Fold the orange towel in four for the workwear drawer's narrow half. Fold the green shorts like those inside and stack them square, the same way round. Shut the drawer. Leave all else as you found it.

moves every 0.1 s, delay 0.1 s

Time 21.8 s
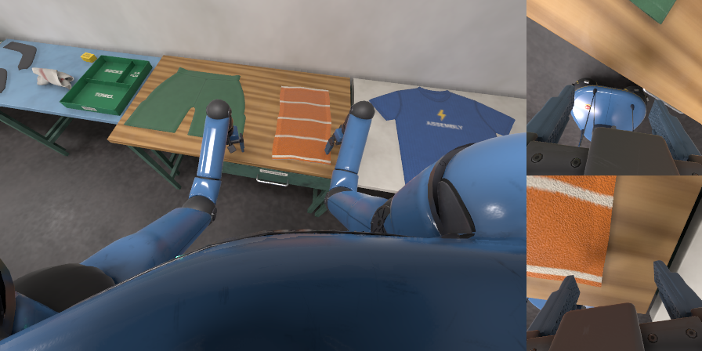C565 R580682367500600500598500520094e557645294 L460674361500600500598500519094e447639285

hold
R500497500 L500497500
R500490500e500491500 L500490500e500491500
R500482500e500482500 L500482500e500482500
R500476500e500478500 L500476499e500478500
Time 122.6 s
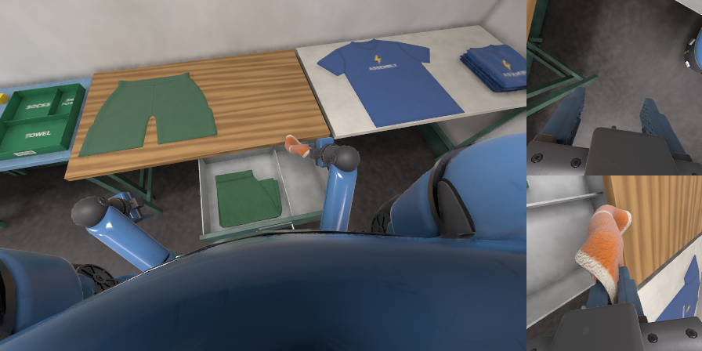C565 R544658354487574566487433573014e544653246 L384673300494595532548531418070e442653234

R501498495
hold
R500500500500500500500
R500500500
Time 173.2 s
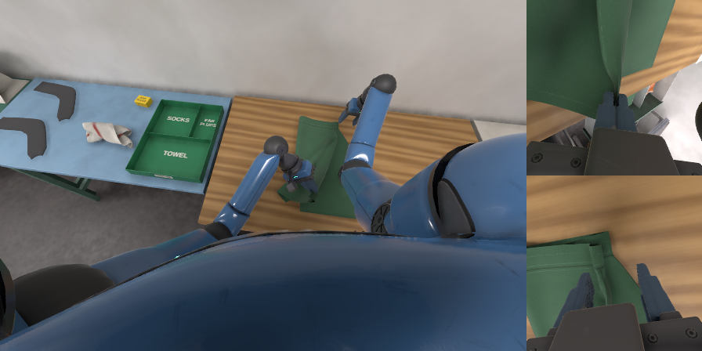C565 R590667396493597522598511485055e566633312 L542662311564571469572431490004e461645267

hold
R500499500
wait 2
L499499500
L498499500 B500500498
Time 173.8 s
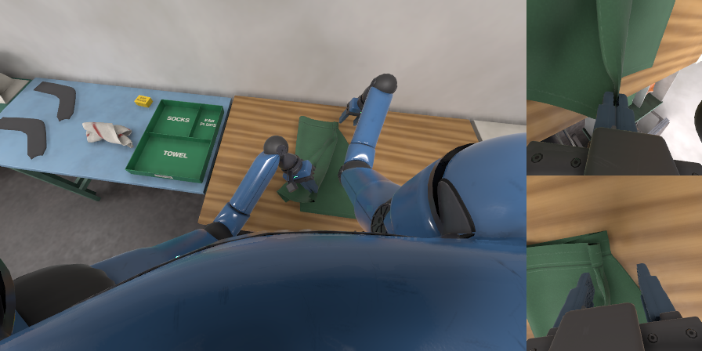C565 R591667395493597522598510485055e566633311 L542662311564571469572431490004e461645267

L497500501 B500500496
L496500501500499500500 B500499495
L496500502500498500500 B500499494
L495500502 B500499493
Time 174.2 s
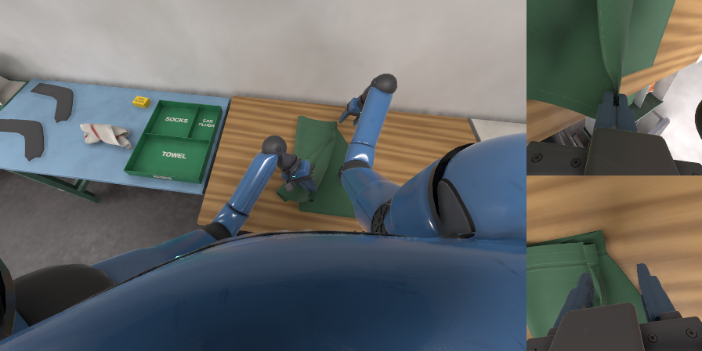C565 R591667395493597522598510485055e566633311 L541662312564571470572431490004e460646267

L493500503500498500500 B499499491
L492500503500498499500 B499498490
L491499503500498499500 B500498489
L491499503500497500500 B500498487
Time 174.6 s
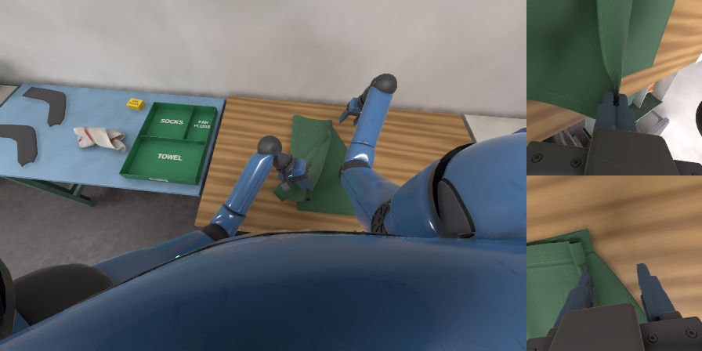C565 R591667395493597522598510485055e566633312 L538662313565570472571430492004e458646266

L490500504500497501500 B499499486
L489500504500497500500 B499498485
L487500503500497500500 B500498484
L487500504500497500500 B500498483
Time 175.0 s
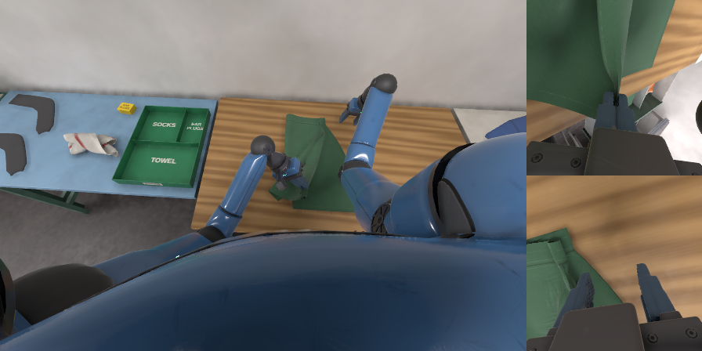C565 R591667395493597522598510485055e566633312 L533662315566570475572431496004e456647265

L486499505500496500500 B499498482
L485500504500496500500 B499497481
L485500504500496500500 B499497480
L485499504500496500500 B500497480
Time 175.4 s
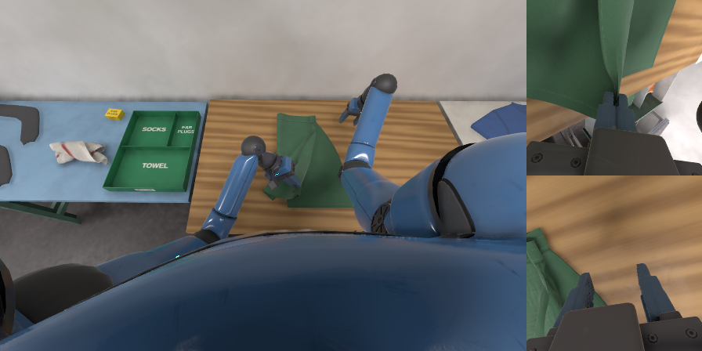C565 R591667395493597522598510485055e566633312 L527662317568571479572431500004e453648262

L483500504500496500500 B499497479
L483500504500496500500 B499497478
L482500504500495500500 B499497477
L482499503500495500500 B500497477
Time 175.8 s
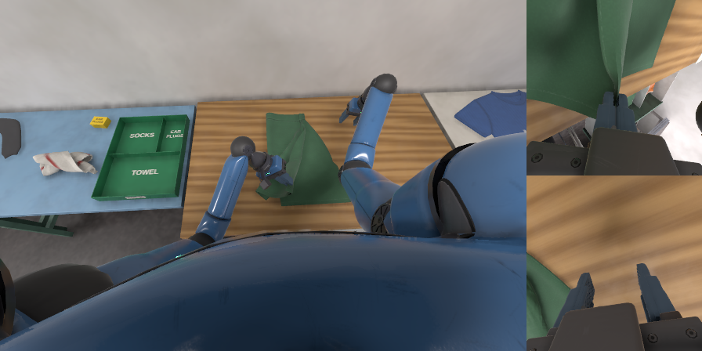C565 R591667395493597522598510485055e566633312 L519662319569571483572431505004e450650260

L482500503500495500500 B499497477
L481500503500495500500 B499497476
L480500502500495500500 B499497476
L480499502500495500500 B499497476
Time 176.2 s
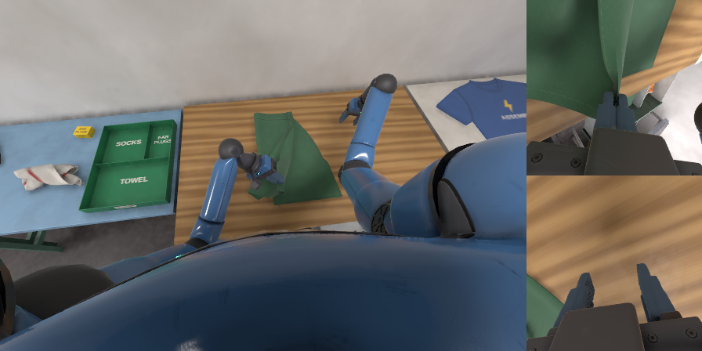C565 R591667395493597522598510485055e565633312 L511662320570570489571431510004e446651257

L481500501500495500500 B499497476
L481500501500495500500 B499497475
L481500501500495500500 B499497475
L481500501500496500500 B499497476
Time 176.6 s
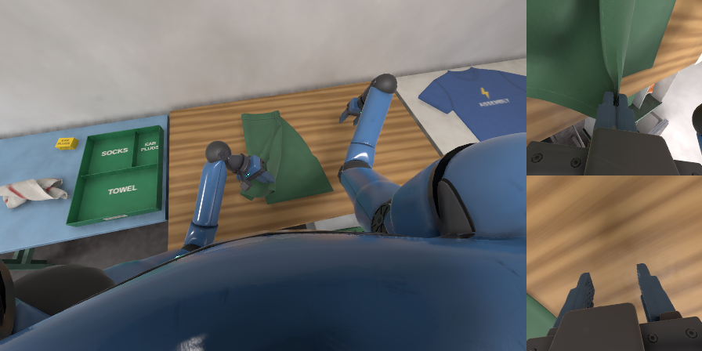C565 R591667395493597522598510485055e565633312 L502662321571570494570431516004e443652253

L481500500500496500500 B500497476
L481499500500495500500 B500497476
L481500500500495500500 B499497476
L481500499500495500500 B499497477
